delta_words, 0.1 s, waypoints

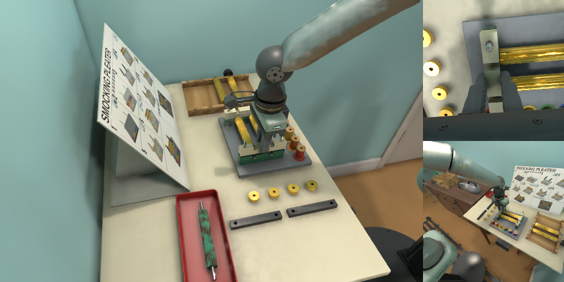R 123 536 523, 0 100 0, -22 0 98, 17. Camera 612, -1 71 71, 100 1 0

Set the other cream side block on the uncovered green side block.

R down 6 cw 1 close 17
